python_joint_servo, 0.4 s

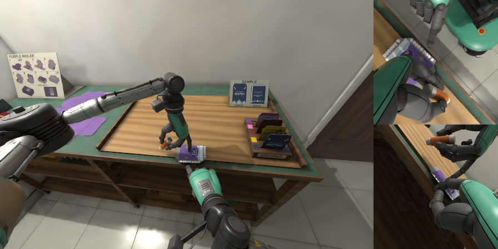R joints 44 29 -80 129 -16 -71 53, 384 84 748, 39 12 -91, 73 57 38, 0, tips 33 78 95, 29 110 121, 5 40 64, -10 37 59, -22 38 55. L joints 90 48 -77 99 91 -102 -38, 459 223 828, -20 60 -77, 12 80 59, 12, tips 16 -32 124, 21 -59 127, 4 -58 126, -23 -135 106, -20 -37 55. Torso joints 159. Base. Head 18 29. Camera 189 28 1205, 69 27 -67, 30 -95 -7
right.servo_j([0.767, 0.502, -1.400, 2.255, -0.275, -1.237, 0.919])
right.gripper.move(0.000)
right.move_thumb(0.033, 0.078, 0.095)
right.move_index(0.029, 0.110, 0.121)
right.move_middle(0.005, 0.040, 0.064)
right.move_ring(-0.010, 0.037, 0.059)
right.move_little(-0.022, 0.038, 0.055)
left.servo_j([1.562, 0.835, -1.345, 1.720, 1.593, -1.788, -0.661])
left.gripper.move(0.012)
left.move_thumb(0.016, -0.032, 0.124)
left.move_index(0.021, -0.059, 0.127)
left.move_middle(0.004, -0.058, 0.126)
left.move_ring(-0.023, -0.135, 0.106)
left.move_little(-0.020, -0.037, 0.055)
torso.move(0.159)
base.move(0.000, 0.000, 0.000)
head.move(0.315, 0.511)

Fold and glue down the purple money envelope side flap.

right.servo_j([0.778, 0.492, -1.385, 2.222, -0.254, -1.212, 0.913])
right.move_thumb(0.033, 0.079, 0.095)
right.move_index(0.029, 0.110, 0.122)
right.move_middle(0.005, 0.040, 0.065)
left.servo_j([1.563, 0.817, -1.362, 1.704, 1.580, -1.806, -0.654])
left.gripper.move(0.000)
left.move_thumb(0.017, -0.043, 0.121)
left.move_index(0.021, -0.051, 0.124)
left.move_middle(0.004, -0.053, 0.123)
left.move_ring(-0.025, -0.137, 0.104)
